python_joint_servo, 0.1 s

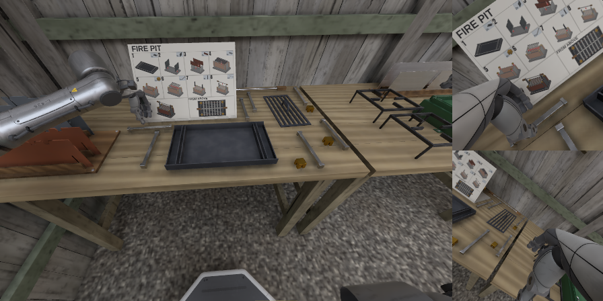R joints -10 88 59 121 97 -100 28, 402 -542 265, 0 0 -100, 100 0 0, 104, tips 9 -10 133, 25 112 135, 7 113 135, -11 113 131. L joints 60 65 -49 110 63 -76 54, 691 277 53, -7 -6 -100, -100 7 7, 32, tips 15 -27 134, 25 -74 135, 7 -77 136, -11 -74 131. Torso joints 583. Base. Camera 134 -6 422, 69 -5 -72, -7 -100 0
right.servo_j([-0.180, 1.528, 1.032, 2.116, 1.689, -1.751, 0.486])
right.gripper.move(0.104)
right.move_thumb(0.009, -0.010, 0.133)
right.move_index(0.025, 0.112, 0.135)
right.move_middle(0.007, 0.113, 0.135)
right.move_ring(-0.011, 0.113, 0.131)
left.servo_j([1.051, 1.134, -0.854, 1.925, 1.094, -1.323, 0.944])
left.gripper.move(0.032)
left.move_thumb(0.015, -0.027, 0.134)
left.move_index(0.025, -0.074, 0.135)
left.move_middle(0.007, -0.077, 0.136)
left.move_ring(-0.011, -0.074, 0.131)
torso.move(0.583)
base.move(0.000, 0.000, 0.000)

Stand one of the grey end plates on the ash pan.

left.servo_j([1.111, 1.179, -0.806, 1.921, 1.186, -1.379, 0.910])
left.gripper.move(0.031)
left.move_middle(0.007, -0.074, 0.135)
